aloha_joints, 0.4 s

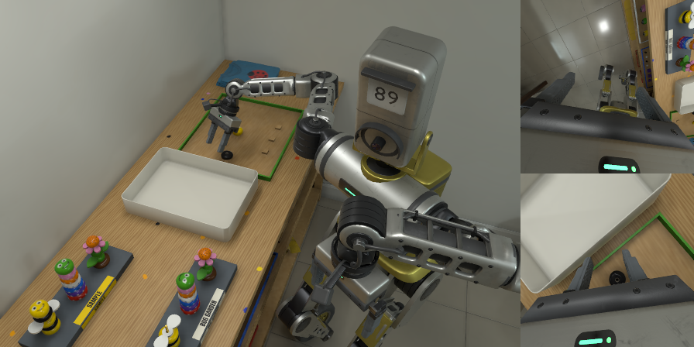R joints 96 144 -102 100 -73 65 -55, 116 -614 99, 48 4 -88, 8 -100 0, 53. L joints 152 40 -119 100 136 -98 51, 359 186 400, 0 0 -100, 0 -100 0, 110. Torso joints 354. Base. Camera 707 410 1069, -44 -58 -69, -80 61 1
[2.654, 0.693, -2.084, 1.753, 2.379, -1.706, 0.898, 1.00, 1.678, 2.517, -1.776, 1.746, -1.274, 1.127, -0.951, 0.48, 0.354, 0.000, 0.000, 0.000]

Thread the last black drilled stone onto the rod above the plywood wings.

[2.658, 0.688, -2.080, 1.739, 2.384, -1.718, 0.894, 1.00, 1.614, 2.556, -1.893, 1.625, -1.126, 1.014, -1.166, 0.48, 0.350, 0.000, 0.000, 0.000]
